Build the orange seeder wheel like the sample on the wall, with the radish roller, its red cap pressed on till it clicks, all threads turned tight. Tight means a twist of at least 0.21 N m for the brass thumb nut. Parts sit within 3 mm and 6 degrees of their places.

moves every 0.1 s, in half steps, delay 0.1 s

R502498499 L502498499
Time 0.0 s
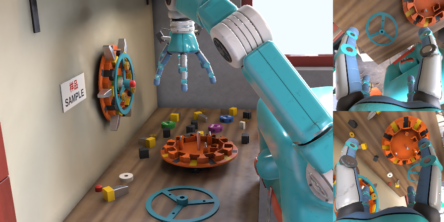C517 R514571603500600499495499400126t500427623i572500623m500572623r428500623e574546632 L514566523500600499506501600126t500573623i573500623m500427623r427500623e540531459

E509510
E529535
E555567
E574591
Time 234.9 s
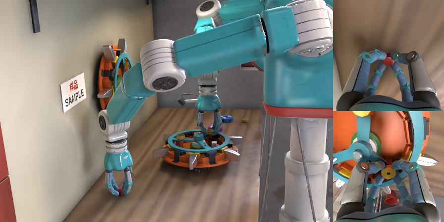C517 R534626594500600500557500582025t500482624i518500623m500521624r479500624e544536655 L464647531500600500568500574016t500514622i514500623m500485623r485500623e500549487

R502498500500468502500t500505498i493500497m500491497r507500497 Li476502484r524502485
R502498501500490500500t500512493i481500490m500478490r520500489 Li476502484r524502485
R502498501500506500500t500518489i473500484m500471484r527500483 Li476502484r524502485
R502498500500548500500t500516490i477500486m500475486r524500485 Li476502484r524502485
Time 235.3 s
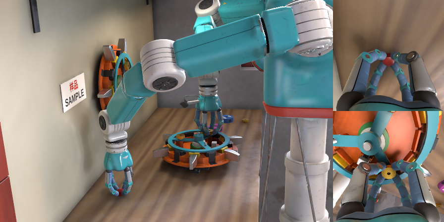C517 R534626594500600500545500589020t500485623i516500622m500519623r482500623e544535655 L464647531500600500568500574016t500514622i514500623m500485623r485500623e500549487

R502496500502592500500i478500487 Li476502484r524502485
R502496500500614498500t500515491e511524510 Li476502484r524502485
R501496498500618500500r523500486 Li476502484r524502485
R501496498500618500500 Li476502484r524502485
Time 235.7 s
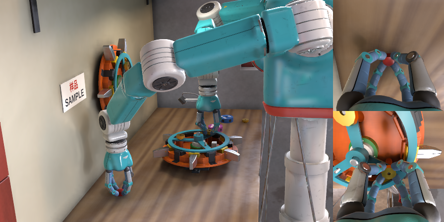C517 R534626594500600500595500532020t500485622i516500622m500519623r482500623e546540657 L464647531500600500568500574016t500514622i514500623m500485623r485500623e500549487

R501496496500618500500t500517490i474500484m500472483r526500484 Li476502484r524502485
R501496496500618500500t500519488i472500481m500469480r529500481 Li476502484r524502485
R501496494500616500500t500521486i469500478m500467477r531500478 Li476502484r524502485
R501496494498616500500 Li476502484r524502485
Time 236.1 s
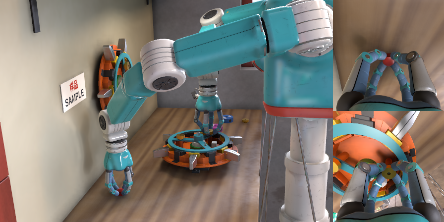C517 R534626595501600501585500448019t500485622i516500622m500518623r483500622e550547660 L464647531500600500568500574016t500514622i514500623m500485623r485500623e500549487

R499496494498618500500 Li476502484r524502485
R498496492500618500500 Li476502484r524502485
R498496492500618500500 Li476502484r524502485
R496496493498616500500e515530501 Li476502484r524502485
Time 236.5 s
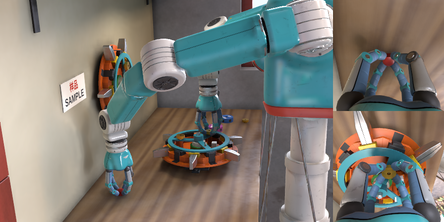C517 R534627595501600501515500401019t500485622i516500622m500518622r483500622e554555661 L464647531500600500568500574016t500514622i514500623m500485623r485500623e500549487

R496496493499616502500 Li476502484r524502485
R494496491500618502500 Li476502484r524502485
R494496491500618500500 Li476502484r524502485
R494496493498618500500i469499478r530499479 Li476502484r524502485
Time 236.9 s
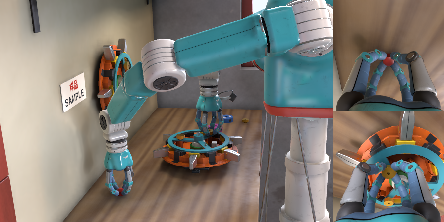C517 R535627595501600501443501418020t500484622i516500622m500517622r483500622e556560662 L464647531500600500568500574016t500514622i514500623m500485623r485500623e500549487

R492496494499620502500 Li476502484r524502485
R492496494500620502500i469499478m499469478r530499479e519536493 Li476502484r524502485
R494496493500622502500i469499478m499469479r530499479e518536491 Li476502484r524502485
R495496495498622500500i469498478m499469479r531498479 Li476502484r524502485
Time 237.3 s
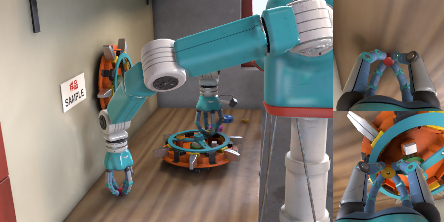C517 R534627594500600500400500500019t500483623i512500621m500515622r479500623e562570660 L464647531500600500568500574016t500514622i514500623m500485623r485500623e500549487

R497496503500622500500i475498482m499473481r535498477 Li476502484r524502485
R497496505500622500500t500524485i479498485m499472481r537498476 Li476502484r524502485
R501496504500612500500i479497485m498474481r537498475 Li476502484r524502485
R506496501500572500500i480497486m498478484r538497475 Li476502484r524502485
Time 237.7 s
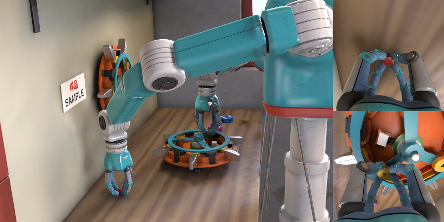C517 R533627594500600500428500570016t500481623i509500619m500511620r477500624e566577658 L464647531500600500568500574016t500514622i514500623m500485623r485500623e500549487

Rt499527484i482496488m497481486r538497475 Li476502484r524502485
Rt499528483i483496489m496481487r538496475 Li476502484r524502485
Rt499528483i483495489m496481487r538495474 Li476502484r524502485
Rt499522488i487498492m498486491r531496482 L504492499t500485492i477502486m500523486r522502486
Rt500508497i495498498m499495497r511498496 L504478499t500487493i479503487m500521487r520503488
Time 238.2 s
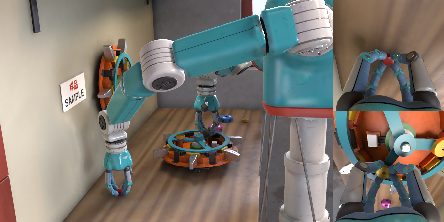C517 R532627595499600501443499582017t500479624i509500619m500510620r477500624e568580657 L463647531500600500568500574016t500514622i514500623m500485623r485500623e500549487

R511496493t500499500i501500500m500501500r499500500 L507458502t500488494i481503489m500519489r519503489
Rt500498500i501500500m500502500r498500500 L525442519t500489494i482503489m500518489r518503489
R509494496t500496500i502500499m500502499r498500499 L546436536500498500500i482503490m500518490r517503490
R508478498t500495500i503500499m500502499r498500499e493490504 L567444554i483503490m500517490r517503490
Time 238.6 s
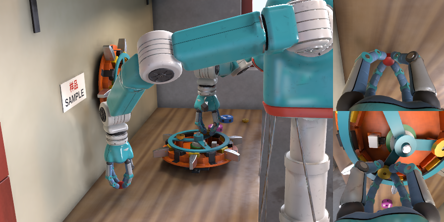C517 R533626594500600500444499583022t500478624i511500620m500514621r473500625e568580657 L466640533500600500568500574016t500515623i514500623m500485623r485500623e499542486

R510462506500498500500t500497500i508500501m500504500 L580458565500496500500t500490495i483503491m500517491r516503492
R521466534500480500500t500495500i514500503m500511501r496500500 L585466570500496498500i484503491r516503492
R537482565500460500500t500497499i513500503m500511502r499500499 L585466570500496498500i484503491m500516492r516503492
R548502587500448500500i510500502 L585466570i484503491r516503492
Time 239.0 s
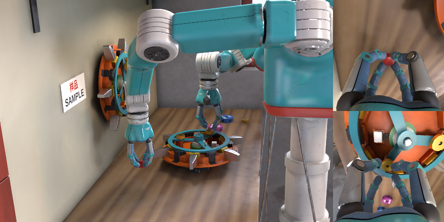C517 R535621597500600500440500580033t500473624i518500621m500520621r471500624e569577661 L481630546500600500566500575016t500515623i514500623m500485623r485500623e499532492

R555516596500442500500m500504501 L585466570500498500500i484503491r516503492e517468560
R555520598500440500500i503500501 L585466570500496500500i484503491r516503491
R555520598500440500500m500502500 L585466570i484503491r516503491
R555522600500438500500m500501500 L585466570500496498500i484503492r516503492
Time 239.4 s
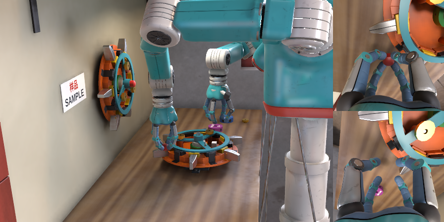C517 R546623617500600500413500549042t500471623i527500623m500527623r471500623e585566678 L499623561500600500564501577016t500515623i514500623m500485623r485500623e502526505

R555522600500438500500 L585466568i484503491r516503492
R554522600500438500500 L580468565500498500500i484503491r516503492
R553522598500440500500 L572474558500498500500i484503491r516503492
R555522598500440502500 L549494539502498500500i484503492r516503492
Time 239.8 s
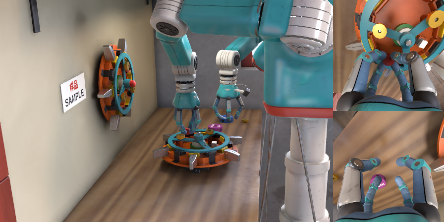C517 R559629642500600500400500500043t500471623i528500623m500528623r471500623e608546689 L519616578500600499562501578016t500515623i515500623m500485623r485500623e511522521

R555520600500438502500 L526514520i484503492r516503492
R553520598500438500500 L508514506i484503492r516503492
R551522599500440500500 L502504501i484503491r516503492
R553522596502442501500 Li484503491r516503492
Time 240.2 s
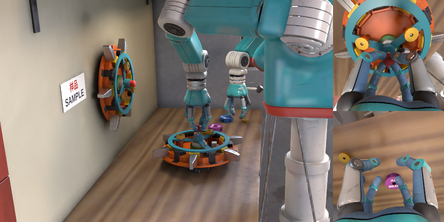C517 R571634663500600499410500456043t500471623i528500623m500528623r471500623e619532690 L524618582500600500562500579016t500515623i515500623m500485623r485500623e512524523

R548518587502446501500 Li484503491r516503492
R536516563500458500500 Li484503491r516503492
R520516538500474500500 Li484503492r516503492
R510510516500488500500 Li484503492r516503492
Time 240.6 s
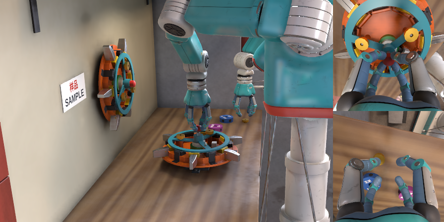C517 R579638679500600500429500430043t500471623i528500623m500528623r471500623e622528689 L524618582500600500562500579016t500515623i515500623m500485623r485500623e512524523

R503502503 Li484503492r516503492
Li484503491r516503492
Li484503491r516503492
Li484503491m500515492r516503492
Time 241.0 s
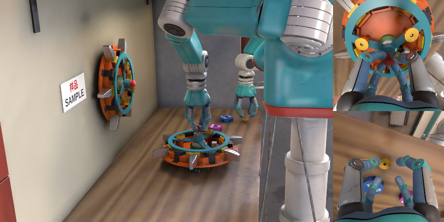C517 R580640681500600500432500426043t500471623i528500623m500528623r471500623e622528689 L524618582500600500562500579016t500515623i515500623m500485623r485500623e512524523

Li484503491r516503492
Li484503492r516503492
R500498498 Li484503492r516503492
Li484503492r516503492
Li484503491r516503492
Li484503491r516503492
Li484503491r516503492
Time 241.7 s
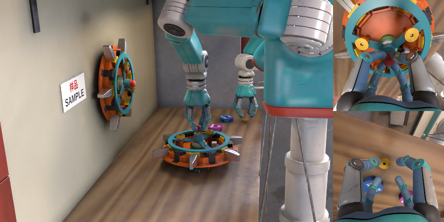C517 R580640681500600500432500426043t500471623i528500623m500528623r471500623e622528689 L524618582500600500562500579017t500515623i515500623m500485623r485500623e512524523

L502498500498500500500i484503492r516503492
L502498501497500503500i484503492r516503492
L503500503i484503492r516503492
L502502501i484503491r516503492
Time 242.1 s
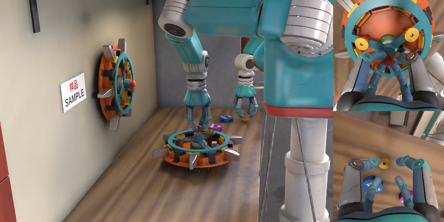C517 R580640681500600500432500426043t500471623i528500623m500528623r471500623e622528689 L524618582499600499562501579017t500515623i515500623m500485623r485500623e513524524

L500504500i484503491r516503492
L500506500i484503491r516503492
L502508500i484503492r516503492
L502508500i484503492r516503492
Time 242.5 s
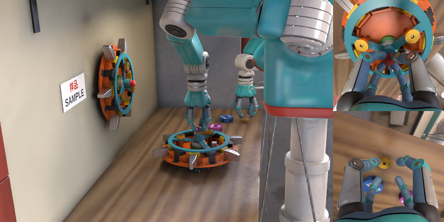C517 R580640681500600500432500426043t500471623i528500623m500528623r471500623e622528689 L524619582499600499562502579017t500515623i515500623m500485623r485500623e513525525

L502504500i484503492r516503492
Li484503491r516503492
Li484503491r516503492
Li484503491r516503492
Li484503492r516503492
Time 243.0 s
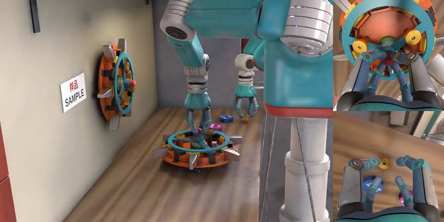C517 R580640681500600500432500426043t500471623i528500623m500528623r471500623e622528689 L524621582499600499562502579017t500515623i515500623m500485623r485500623e514526525

L500504500t500484491i476503485m500524485r524503485
L502516500t500478485i468503475m500532475r532503476e497528497
L502526500t500477485i468503475m500533475r532503475e497538495
L501532498i468503476r532503476
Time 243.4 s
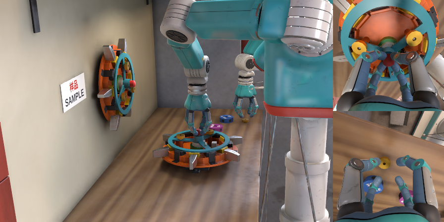C517 R580640681500600500432500426043t500471623i528500623m500528623r471500623e622528689 L524622582499600499562502579015t500514622i514500622m500485622r485500622e513528525

L501532498t500479486i469503477m500531477r531503477
L501528498498500500500t500479486
hold
L501528498
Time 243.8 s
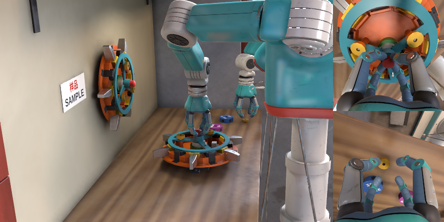C517 R580640680500600500432500426043t500471623i528500623m500528623r471500623e622528689 L524623583498600499562502579014t500513621i513500621m500486621r486500621e513530524

hold
R499506506 L501524498t500482489i474500482m500527482r527500482
R501520512 L501514498t500485491i477500485m500524485r524500485
R501532514t500504500i495500500m500496500r504500500 L501506498t500487493i479500488m500522488r521500488
R500534508 L501500498t500488494i481500489m500520489r519500489
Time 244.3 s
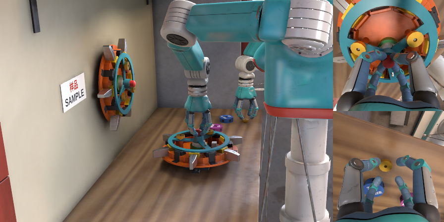C517 R580643682500600500432500426043t500472623i528500623m500528623r471500623e622530690 L524623582498600499562502579014t500513621i513500621m500486622r486500621e513530524

R500524502t500504500i495500500m500496500r504500500 L501496498t500490495i485500492m500516492r515500492
R502510500t500504500i495500500m500496500r504500500 L501494498t500491496i486500493m500515493r515500493
Rt500504500i495500500m500496500r504500500 L502492500t500490495
Rt500504500i495500500m500496500r504500500 Lm500515492r515500492
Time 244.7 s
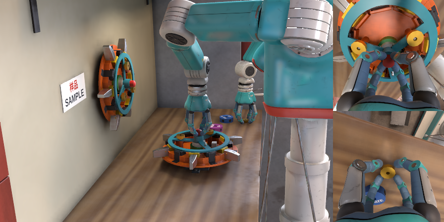C517 R580648683500600500432500426033t500477623i522500623m500523623r476500623e621535690 L524623582498600498562502579015t500514622i514500622m500485622r485500622e513530524

Rt500504500i495500500m500496500r504500500
Rt500504500i495500500m500496500r504500500
Rt500505500i495500500m500496500r505500500
Rt500499500i499500499m500495500r500500501
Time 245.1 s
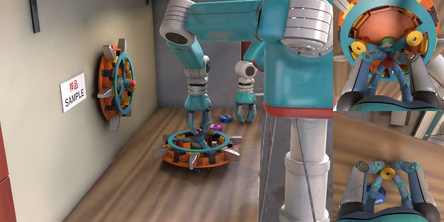C517 R580648683500600500432500426024t500482623i517500624m500519623r480500623e621535690 L524622582498600498562502579015t500514622i514500622m500485622r485500622e513529524

Rt500502499i495500498m500497499r504500499
Rt500507496i489500494m500491495r510500495
Rt500512494i483500491m500486492r516500491 L500496500
Rt500512494i483500491m500485492r517500491 L502494500
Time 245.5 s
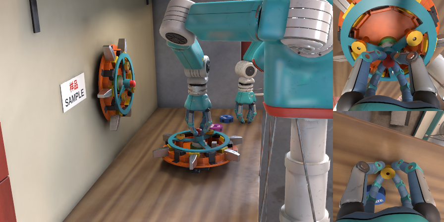C517 R580648683500600500432500426022t500482623i516500623m500517623r481500623e621535690 L524622582498600498562502579015t500514622i514500622m500485622r485500622e513529524

Rt500511495r516500492
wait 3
Lt500492496i489500494m500512494r512500494
Lt500497499i496500498m500504498r504500498
Lt500501500i501500500m500499500r499500500
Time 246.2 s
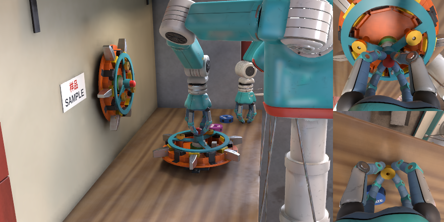C517 R580648683500600500432500426021t500483622i516500623m500517622r482500622e621535690 L524622582498600498562502579016t500514622i515500622m500485623r485500622e513529524

Lt500502500i502500500m500498500r498500500
Lt500503500i503500500m500497500r497500500
Lt500503500
Li502500500m500498500
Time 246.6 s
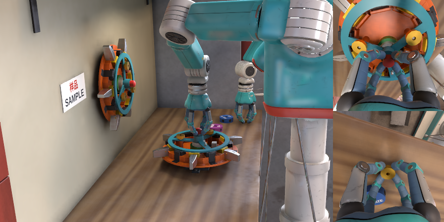C517 R580648683500600500432500426021t500483622i516500623m500517622r482500622e621535690 L524622582498600498562502579021t500517623i517500622m500482623r482500623e513529524

Lt500502500i502500500m500498500r498500500
Li502500500
L500496500t500501500
L500494500t500497501i497500501m500503501r503500501
Lt500496501m500504501
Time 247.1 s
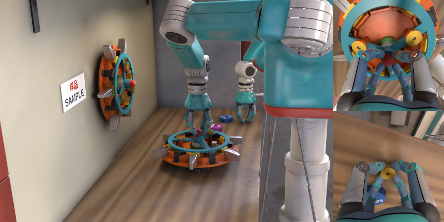C517 R580648683500600500432500426021t500483622i516500623m500517622r482500622e621535690 L524622582498600498562502579026t500520623i519500622m500480623r480500623e513529524

Lt500496500i496500500m500505500r504500500
Lt500494500i495500500m500506500r506500500
Lt500499500i495500500m500502500r504500500
Lt500497498i496500498m500506497r505500498
Lt500493495i490500494m500512493r511500493
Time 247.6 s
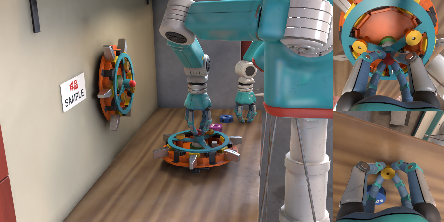C517 R580648683500600500432500426021t500483622i516500623m500517622r482500622e621535690 L524621582498600498562502579019t500516624i516500624m500483625r484500625e513529524

Lt500488493i484500490m500518490r517500490
Li484500491
hold
hold
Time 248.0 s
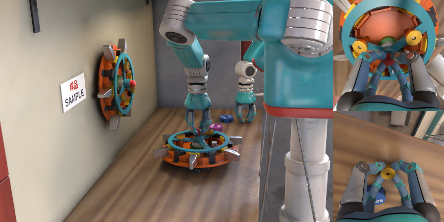C517 R580648683500600500432500426021t500483622i516500623m500517622r482500622e621535690 L524621582498600498562502579017t500515623i515500623m500485623r485500623e513529524

L502488500t500489495
L502480500
Ri484499492r516499492 L500476500
Ri484499492r516499492 L500478498
Ri484499492r516499492 L501486498
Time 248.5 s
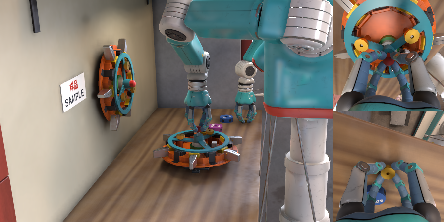C517 R580648683500600500432500426021t500483622i516500623m500517622r482500622e621535690 L524618582498600498562502579016t500515623i515500623m500485623r485500623e512527524

Ri484499492r516499492 L502494500
Ri484499492r516499492
Ri484499492r516499492
Ri484499492r516499492
Ri484499492r516499492 L502504500498500500500
Ri484498492r516498492 L502508500496500501500
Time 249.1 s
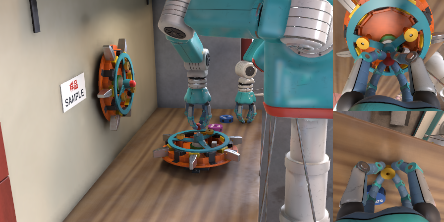C517 R580648683500600500432500426021t500483622i516500623m500517622r482500622e621535690 L524617582498600498562502579016t500515623i515500623m500485623r485500623e512526523

Ri484498492r516498492 L502508500
Ri484498492r516498492 L500504500
Ri484498492m501486493r516498492 L500506500
Ri484498492m501486493r516498492 L502508500
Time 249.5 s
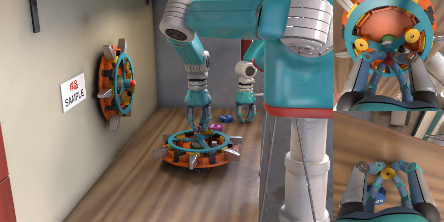C517 R580648683500600500432500426021t500483622i516500623m500517622r482500622e621535690 L524619582498600496562504579016t500515623i515500623m500485623r485500623e513527524

Ri484498492m501486493r516498492 L502508500
Ri484498492m501486493r516498492 L502506500
Ri484498492m501486493r516498492
Ri484498492m501486493r516498492
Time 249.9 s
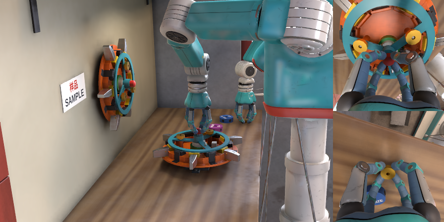C517 R580648683500600500432500426021t500483622i516500623m500517622r482500622e621535690 L524621582498600497562504579016t500515623i515500623m500485623r485500623e513529525

Ri484498492m501486493r516498492
Ri484498492m501486493r516498492
Ri484498492m501486493r516498492 L500500498t500487493i481500490m500520489r520500489
Ri484498492m501486493r516498492 L500510498t500479487i472500480m500530479r529500479
Ri484498492m501486493r516498492 L502522500t500477484i468500476m500533474r533500475
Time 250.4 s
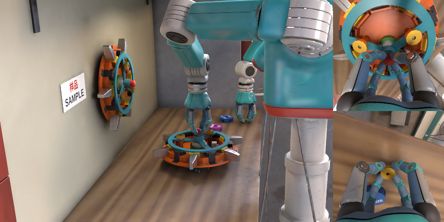C517 R580648683500600500432500426021t500483622i516500623m500517622r482500622e621535690 L524621582498600497562504579016t500515623i515500623m500485623r485500623e513529525

Ri484498492m501486493r516498492 L502530500t500477484m500533474e502532500
Ri484498492m501486493r516498492 L502538500
Ri484498492m501486493r516498492 L501532498m500533476
Ri484498492m501486493r516498492
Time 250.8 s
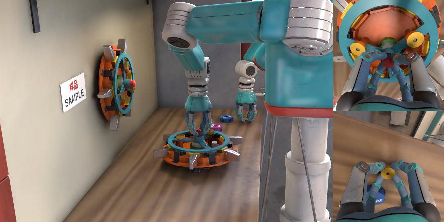C517 R581647682500600500432500426021t500483622i516500623m500517622r482500622e621535690 L524623582497600497562504579013t500512621i513500621m500486622r486500621e513532525

Ri484498492m501486493r516498492
Ri484498492m501486493r516498492
Ri484498492m501486493r516498492 L500530498
Ri484498492m501486493r516498492 L500522498
Ri484498492m501486493r516498492 L500512498
Ri484498492m501486493r516498492 L500504498
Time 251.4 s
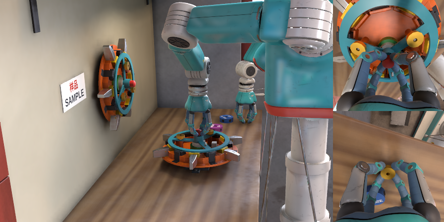C517 R581648682500600500432500426021t500483622i516500623m500517622r482500622e621535690 L524623582498600497562504578013t500513621i513500621m500486622r486500621e513532525

Ri484498492m501486493r516498492 L501498498
Ri484498492m501486493r516498492 L501496498
Ri484498492m501486493r516498492 L500494500
Ri484498492m501486493r516498492 L500494500
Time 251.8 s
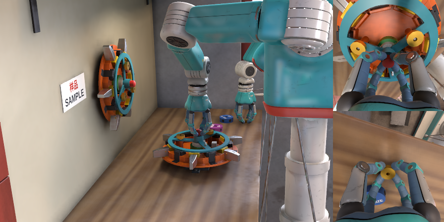C517 R580648683500600500432500426021t500483622i516500623m500517622r482500622e621535690 L524623582498600496562504578014t500513621i513500622m500486622r486500622e513531524

Ri484498492m501486493r516498492
Ri484498492m501486493r516498492
Ri484497492m501486493r516498492
Ri484497492m501486493r516497492
Ri484497492m501486493r516497492 L502494500
Ri484497492m501486493r516497492
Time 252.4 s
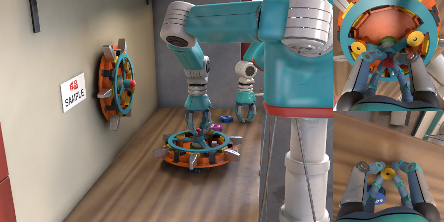C517 R580648683500600500432500426021t500483622i516500623m500517622r482500622e621535690 L524623582498600496562504579014t500513621i513500622m500486622r486500622e513531524

Ri484497492m501486493r516497492
Ri484497492m501486493r516497492
Ri484497492m501486493r516497492
Ri484497492m501486493r516497492
Ri484497492m501486493r516497492 Lt500480487i471500479m500531478r529500479
Ri484497492m501486493r516497492 L500496500t500483490i475500483m500527482r525500483
Ri484497492m501486493r516497492 Lt500488494i482500490m500520489r519500490
Ri484497492m501486493r516497492 Lt500496498i493500497m500507497r507500497
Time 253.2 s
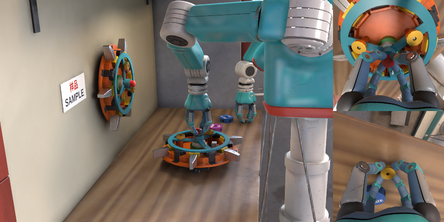C517 R580648683500600500432500426021t500483622i516500623m500517622r482500622e621535690 L524622582498600496562504579014t500513621i514500622m500486622r486500622e513531524

Ri484497492m501486493r516497492 Lt500500499i501500500m500499500r500500499
Ri484497492m501486493r516497492 Lt500501500i502500500m500498500r499500500
Ri484497492m501486493r516497492 Lt500502499i502500499m500498499r498500499
Ri484497492m501486493r516497492
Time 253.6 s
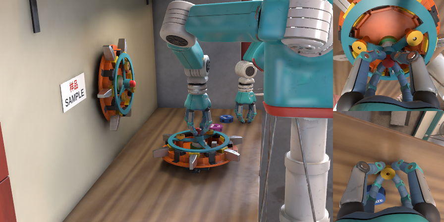C517 R580648683500600500432500426021t500483622i516500623m500517622r482500622e621535690 L524622582498600497562504579018t500515622i516500622m500483623r484500622e513531524

Ri484497492m501486493r516497492
Ri484497492m501486493r516497492
Ri484497492m501486493r516497492 L502496500i501500500m500499500
Ri484497492m501486493r516497492 L502494500t500502501i502500501m500498501r498500501
Ri484497492m501486493r516497492 L502494500t500503502i503500501m500498501r497500501
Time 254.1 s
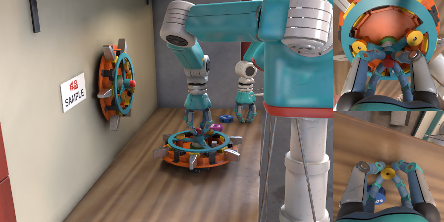C517 R580648683500600500432500426021t500483622i516500623m500517622r482500622e621535690 L524622582498600497562504579021t500516621i517500621m500482622r483500621e513531524

Ri484497492m501486493r516497492 Lt500503502m500498501
Rt500511494i484497492m501486493r516497492 L502496500t500502501i502500501r498500501
Ri484497492m501486493r516497492 Lt500496500i497500501m500504500r503500501
Ri484497492m501486493r516497492
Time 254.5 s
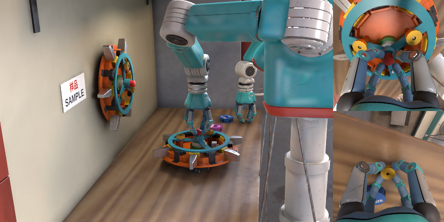C517 R580648683500600500432500426021t500483622i516500623m500517622r482500622e621535690 L524621582498600497562504579026t500519623i520500623m500480623r480500623e513530524

Rt500511495i484497492m501486493r516497492 Lt500495500i496500500m500505500r505500500
Ri484497492m501486493r516497492 Li495500500m500503500r505500500
Ri484497492m501486493r516497492 Lt500501500i497500500m500500499r503500500
Ri484497492m501486493r516497492 Lt500496498i494500497m500507497r506500497
Ri484497492m501486493r516497492 Lt500491495i488500493m500513493r512500493
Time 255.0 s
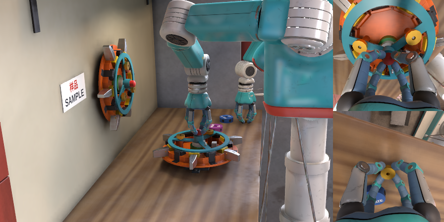C517 R580648683500600500432500426021t500483622i516500623m500517622r482500622e621535690 L524621582498600497562504579020t500516624i516500624m500483624r484500624e513530524

Ri484497492m501486493r516497492 Lt500488494i483500490m500518491r517500490
Ri484497492m501486493r516497492 Li484500491r516500491
Ri484497492m501486493r516497492 Li485500492m500516492
Ri484497492m501486493r516497492 Lr515500492
